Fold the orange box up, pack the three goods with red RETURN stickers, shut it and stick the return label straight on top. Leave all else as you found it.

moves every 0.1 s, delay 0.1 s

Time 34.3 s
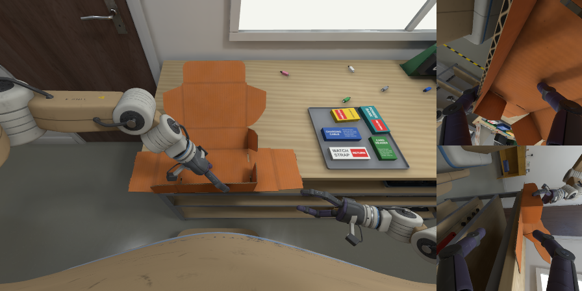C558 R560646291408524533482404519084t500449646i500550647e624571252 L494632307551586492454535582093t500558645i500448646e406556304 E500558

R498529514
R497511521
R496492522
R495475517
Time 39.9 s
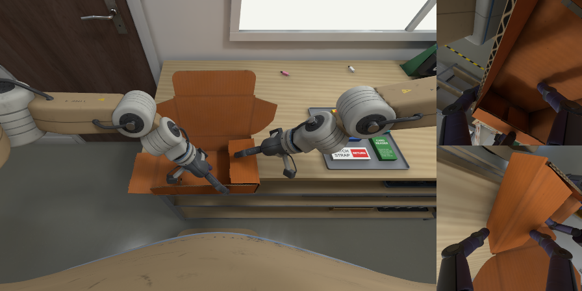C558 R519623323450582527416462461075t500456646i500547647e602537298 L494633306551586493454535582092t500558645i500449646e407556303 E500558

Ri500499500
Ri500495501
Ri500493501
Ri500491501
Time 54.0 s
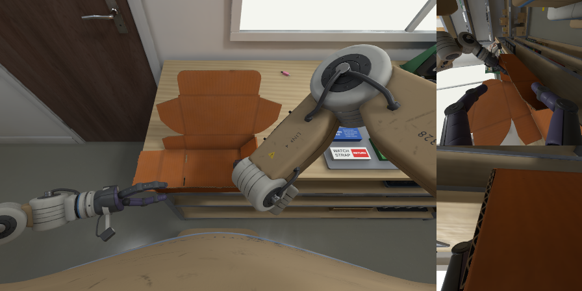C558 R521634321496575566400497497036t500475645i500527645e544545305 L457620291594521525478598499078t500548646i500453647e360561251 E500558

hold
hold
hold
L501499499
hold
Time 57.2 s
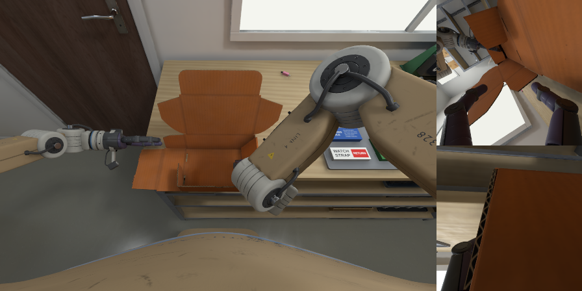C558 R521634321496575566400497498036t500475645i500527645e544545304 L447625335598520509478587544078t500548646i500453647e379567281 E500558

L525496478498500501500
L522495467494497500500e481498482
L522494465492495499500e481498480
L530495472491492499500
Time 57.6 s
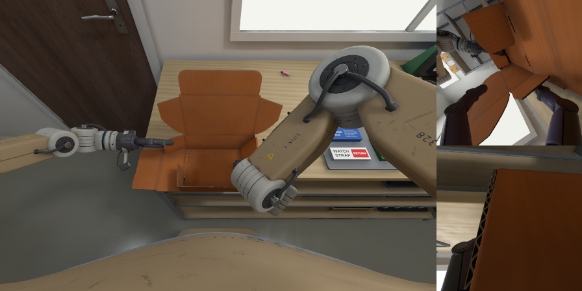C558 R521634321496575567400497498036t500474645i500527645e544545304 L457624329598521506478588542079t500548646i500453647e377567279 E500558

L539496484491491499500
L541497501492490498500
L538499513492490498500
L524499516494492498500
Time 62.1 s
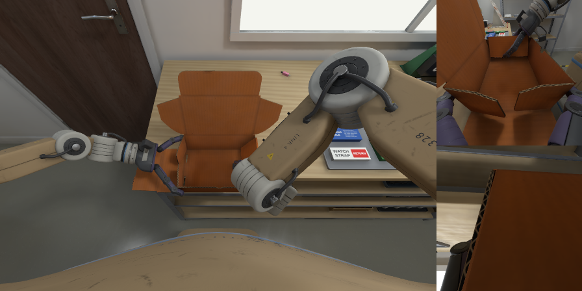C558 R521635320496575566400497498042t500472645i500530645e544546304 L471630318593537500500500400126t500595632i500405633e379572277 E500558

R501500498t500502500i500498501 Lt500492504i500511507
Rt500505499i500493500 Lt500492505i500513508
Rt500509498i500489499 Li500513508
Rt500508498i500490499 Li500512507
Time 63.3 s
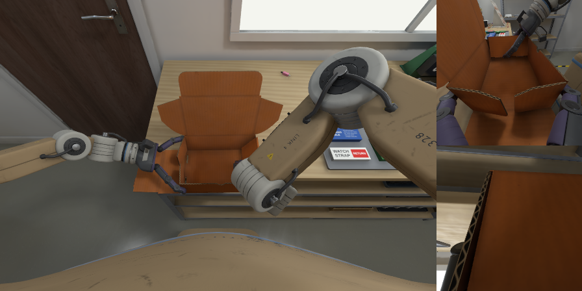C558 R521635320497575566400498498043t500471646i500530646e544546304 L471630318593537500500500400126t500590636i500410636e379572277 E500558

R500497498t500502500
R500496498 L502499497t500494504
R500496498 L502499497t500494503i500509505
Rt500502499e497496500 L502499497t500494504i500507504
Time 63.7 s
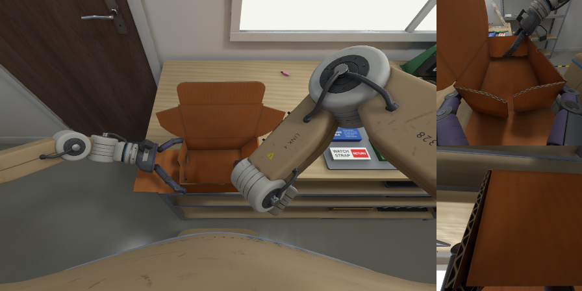C558 R521634320497575566400498498045t500469647i500531647e544545304 L471630317593537500500500400126t500587638i500417639e379572277 E500558

R500497499 Lt500494504
L502499497t500494503i500508504
Ri500500499 Lt500493503i500510505
Rt500506499i500497499 Li500511505
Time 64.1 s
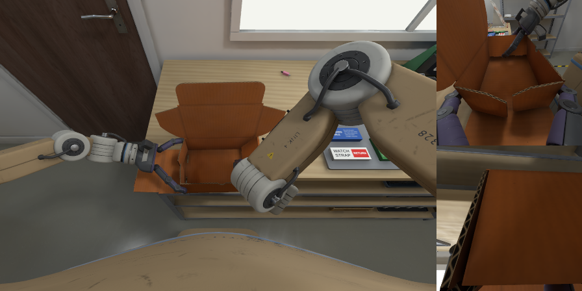C558 R521633320497575566400498498046t500468647i500531647e543544304 L471630317593537500500500400126t500586639i500416639e378572276 E500558

Rt500508498i500495499 Lt500494503
Rt500511497i500491498
Rt500510498
Rt500508498i500496499
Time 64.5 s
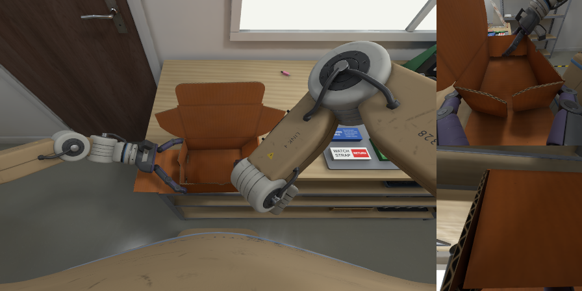C558 R521634320497575566400498498041t500470646i500527645e543544304 L471630317593537500500500400126t500585639i500416639e378572276 E500558

Rt500506499i500500501
Rt500507499
R500499498t500512497i500493498
Rt500519495i500483495
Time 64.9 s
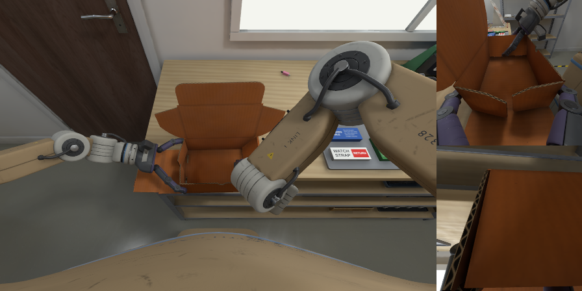C558 R521634320497575566400498498040t500470646i500526646e543544304 L471630317593537500500500400126t500585639i500416639e378572276 E500558

R501499498t500528490i500471488
R501498498499500500500t500531486i500469485
R501498498t500527487i500481491
R501498498499500500500t500527488i500487496
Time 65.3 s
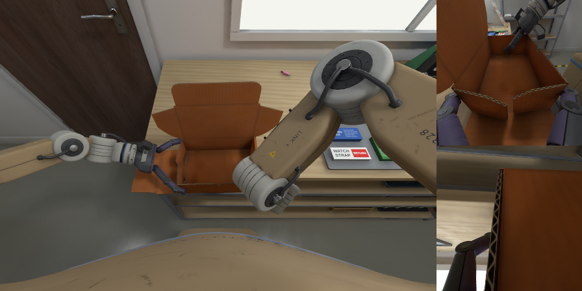C558 R523634320498576565400499498004t500483643i500503637e544544304 L470630317593538500500500400126t500587638i500417639e378572276 E500558

R501498498t500527488i500487495
R501498498t500527487i500484493
R501498499499500500500t500522490i500485494
R502499499t500524488i500484493
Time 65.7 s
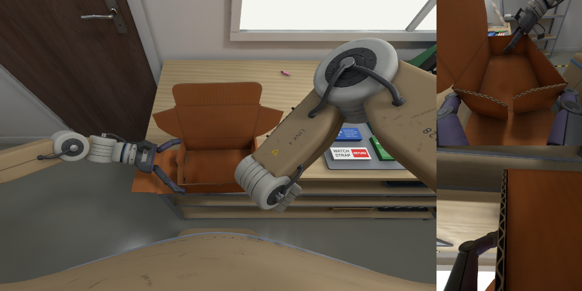C558 R524634320498576565400499498003t500486644i500506640e545543305 L471630317593538500500500400126t500587638i500417639e378572276 E500558

R503499499t500525486i500482491
R503498498499500500500t500527485i500478489
R503498499t500528484i500477488
R503499499
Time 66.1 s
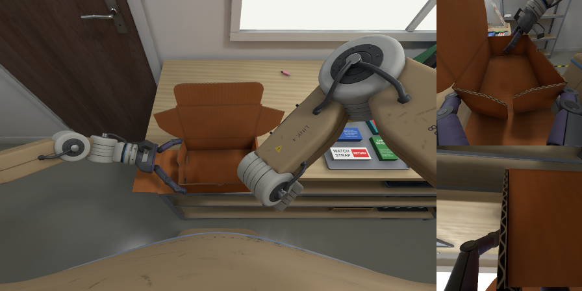C558 R524634320498577564400499498003t500487644i500507641e546543305 L471630317593537500500500400126t500586638i500417639e378572276 E500558

R503499498499500499500t500525486i500479490
R503499498t500519490i500486495
Rt500513494i500495500
R502498499t500512495i500496500
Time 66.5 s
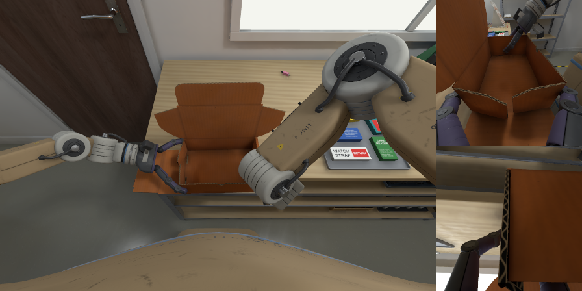C558 R525634320499578563400500498003t500488644i500508642e547542306 L471630317593537500500500400126t500586638i500417639e378572276 E500558

Ri500495499
R501497499t500513495i500491498
R501497498
R501497498i500489496
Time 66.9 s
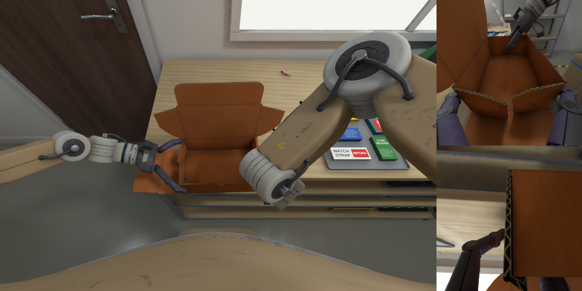C558 R525633320499578563400500498004t500489645i500510644e548542306 L471630317593537500500500400126t500586638i500417639e378572276 E500558

R501497499
hold
Rt500513494i500488496
hold
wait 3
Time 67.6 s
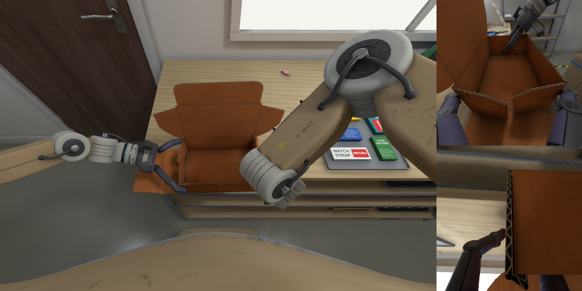C558 R525633320499578563400500498004t500489645i500510644e548541306 L471630317593537500500500400126t500586638i500417639e378572276 E500558

R502498498
R503498498
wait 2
Rt500516492i500483493
Rt500519490i500479490
R501500499i500478490
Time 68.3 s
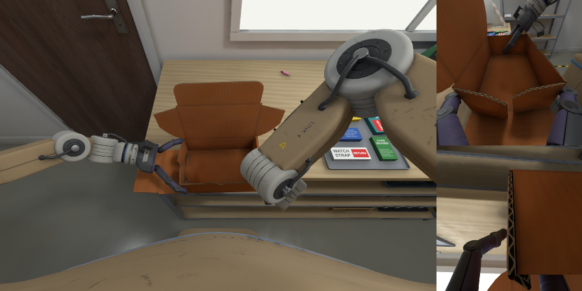C558 R526633320499578563400500498004t500490645i500510644e548541306 L471630317593537500500500400126t500586638i500417639e378572276 E500558

R501502500501500500500t500514493i500485494
R501505500t500509496i500493498
R501508501501500500500t500507497i500494499
R501509501502500500500t500503499i500497500
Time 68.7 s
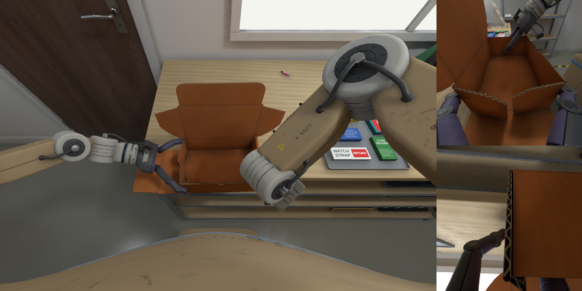C558 R526635321499577563400500498004t500490645i500511645e548543306 L471630317593537500500500400126t500586639i500417639e378572276 E500558

R501511500503500501500t500499500i500499499 Lt500495503i500512506
R501510499t500498500i500500499
R501508498502500500500
R501508499
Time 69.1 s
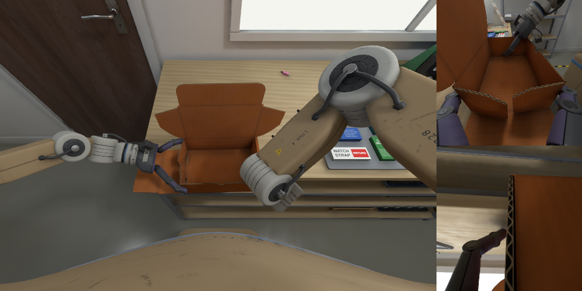C558 R526638322498576565400500498007t500489645i500513645e548546306 L471630317593537500500500400126t500586639i500416640e378572277 E500558

R501508499
R501509499i500499500
Lt500495503i500510505
R501508499 Lt500496502
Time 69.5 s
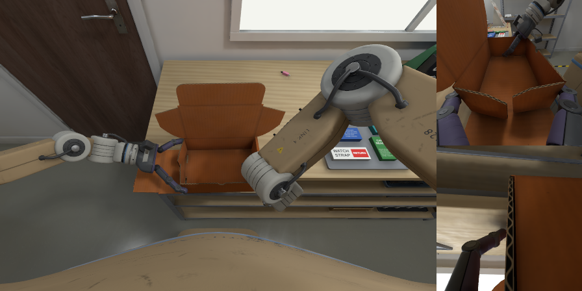C558 R526638322498576565400499497007t500488645i500512644e549546306 L471630317593537500500500400126t500586639i500416640e379572277 E500558

R501506499502501499500
R502502499498501499500e499496500 Lt500497502i500508504
R502497499495501499500 Li500507503
R502495499495500499500
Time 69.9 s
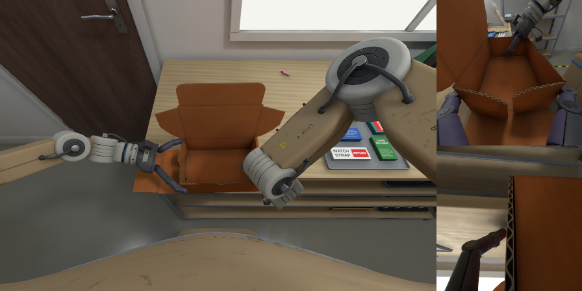C558 R526638321498579561400500498008t500488645i500513644e550544306 L471630317593537500500500400126t500587638i500416640e378572276 E500558

R501493498497500500500 Lt500497501i500504502
R500494498498500500500 Lt500498501i500503502
Ri500497499 Lt500497501
Lt500496502i500507503
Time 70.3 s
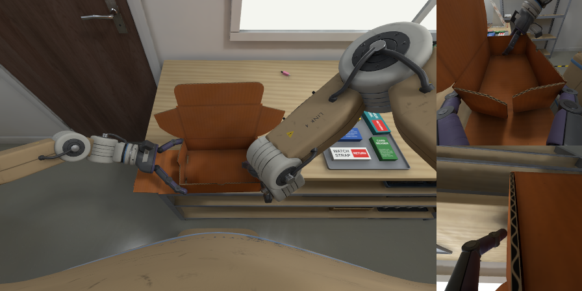C558 R526636321499582557400500498008t500488645i500514645e553540307 L471630317593538500500500400126t500587638i500415639e378572276 E500558

Lt500495502i500509504
Rt500498501i500501501 Lt500494503i500511505
R501499499501500500500t500502500i500497500 Lt500493503i500511505
R501499499502500500500t500505498i500492497
R501499499504500500500t500507497i500490496 Li500511505
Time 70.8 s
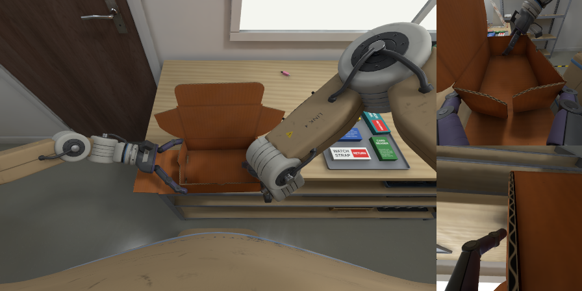C558 R526636321499582558400500498008t500489645i500513646e553540307 L471630317593537500500500400126t500586638i500416640e378572276 E500558

R501499499506500500500t500507498i500491497 Li500512505
R501500499507500500500t500506498
R501501499506500501500
R501503499505500501500i500490497
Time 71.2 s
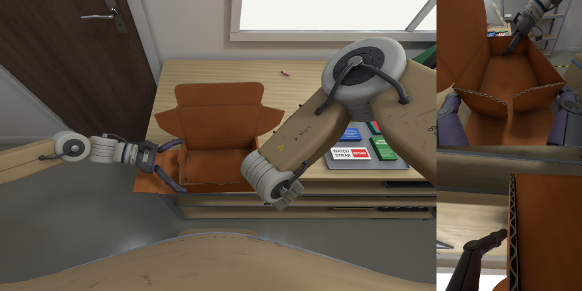C558 R526636321499577564400500498005t500490645i500512645e548543306 L471630317593537500500500400126t500586638i500417640e378572276 E500558

R501505499505500500500t500505498i500492497
R501506499504500500500t500502499i500497499
R501508499503501500500t500499500i500501500
R501509499503501500500t500499500
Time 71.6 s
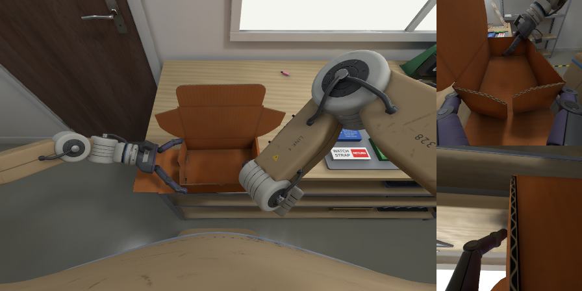C558 R526638322498574567400499497006t500490645i500512645e546547305 L471630317593537500500501400126t500585638i500416640e378572277 E500558

R501509500i500501500
R501510500
hold
R502511500505501499500
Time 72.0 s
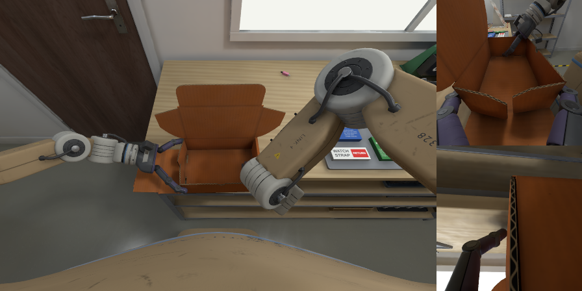C558 R526638321497575566400499497007t500489645i500512645e547547305 L471630317593537500500501400126t500586638i500417640e378572277 E500558

R502512501i500502501
hold
Ri500502502
hold
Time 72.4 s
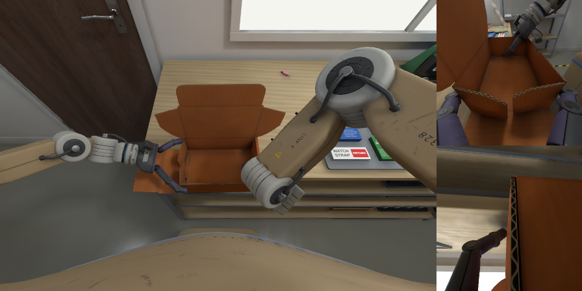C558 R526638322497575566400499496007t500488645i500512644e547546306 L471630317593538500500501400126t500586638i500417640e379572277 E500558

Ri500503502
R502512501506502499500
Rt500502499
Ri500504502
Ri500504503
R502510501
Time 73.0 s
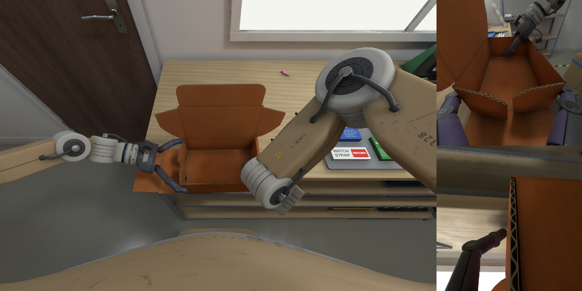C558 R526638322497575567400499496007t500489645i500512644e547546305 L471630317593538500500501400126t500586638i500417640e379572277 E500558

R502507501i500505503
R501502501e483509494
R501497502e480502494
R501494505e485500494
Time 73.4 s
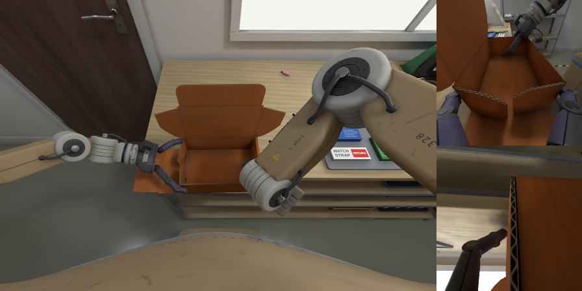C558 R526637321497574567400499497010t500489645i500515647e545546305 L471630317593538500500501400126t500586638i500417640e378572276 E500558

R501493507506501499500e490501497
R501495506i500498499e494501498
R501497504503500500500t500501500i500497499
R501498503i500496498
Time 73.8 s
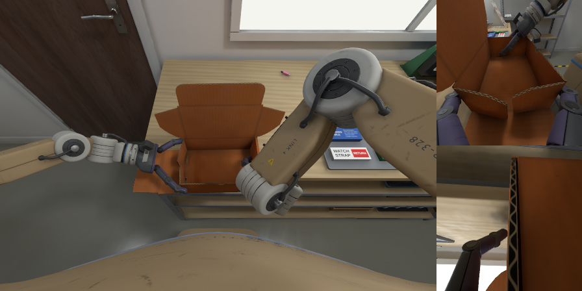C558 R526635324498571571400500498012t500490644i500518647e542545304 L471630317593537500500500400126t500586638i500417640e378572276 E500558

Ri500496498
Rt500501500i500496498 L501499498
Ri500496498
Ri500496498
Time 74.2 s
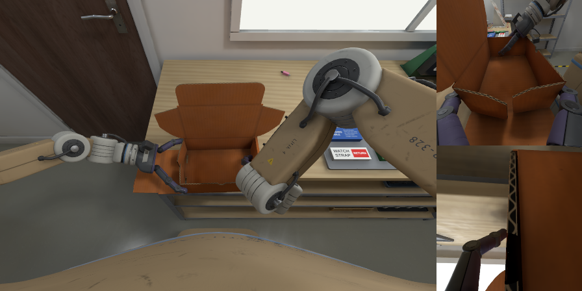C558 R526635325498570572400500498009t500490645i500516646e542545303 L471630317593537500500500400126t500585638i500416639e378572276 E500558

Ri500496499
Ri500496499
Ri500496499
R501499497501500500500i500496499
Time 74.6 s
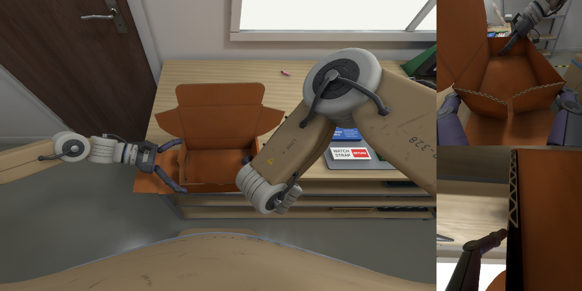C558 R526635325498570572400500498008t500490645i500514646e542545303 L471630317593537500500500400126t500585638i500417640e378572276 E500558

Rt500501500i500496499e494499498
R501499497t500500499
R501499498t500500499
Ri500496498
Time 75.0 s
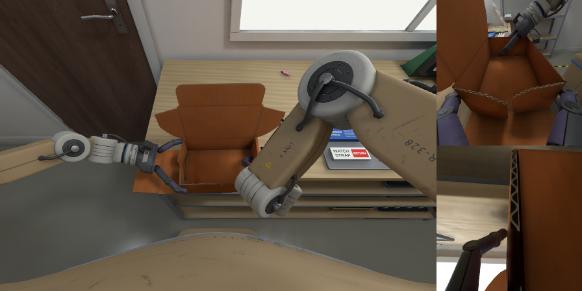C558 R526635324498569572400500498008t500489645i500513646e540545303 L471630317593537500500500400126t500586638i500417640e378572276 E500558

Rt500501500
hold
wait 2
R501500498
R501501497499500500500i500497499
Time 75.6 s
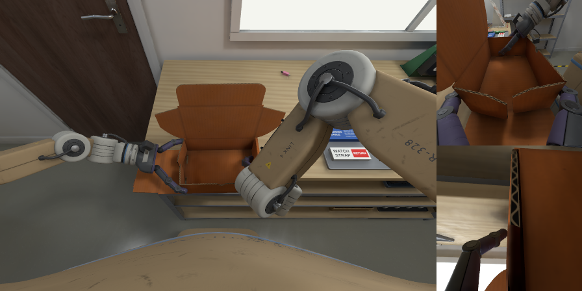C558 R526635324498569572400500498007t500489645i500513645e540545303 L471630317593537500500500400126t500586638i500417640e378572276 E500558

R501503497
R501505497
R501506497t500499501i500499500e506508501
R501506498500501500500t500502500i500495499
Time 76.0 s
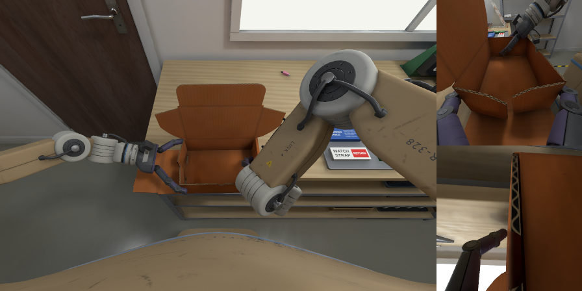C558 R526636324498570571400500498007t500489645i500513645e541546303 L471630317593537500500500400126t500586638i500417640e379572276 E500558

R501507499t500508497i500489496
Rt500512494i500482492
Rt500513493i500480490
Rt500514493i500478489
